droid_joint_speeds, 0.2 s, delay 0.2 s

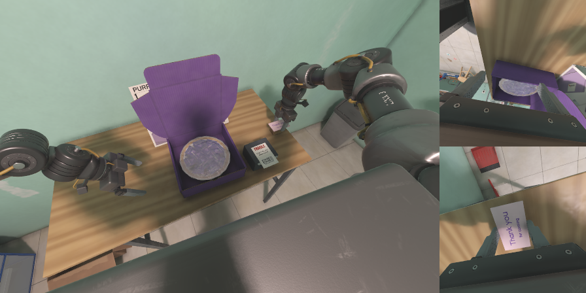R joints 83 43 -124 58 -54 14 20, 565 -509 55, 0 -1 -100, -100 -4 0, 57. L joints 79 49 -97 121 -51 -4 69, 431 169 169, 2 -50 -87, 100 4 0, 110. Torso joints 883. Base. Camera 117 -23 716, 53 -18 -83, -33 -95 0

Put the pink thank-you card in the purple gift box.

[0.08, 0.03, 0.02, 0.05, -0.08, -0.01, 0.00, 0.50, 0.00, -0.01, 0.00, -0.01, 0.00, 0.00, 0.00, 0.00, -0.001, 0.000, 0.000, 0.00]
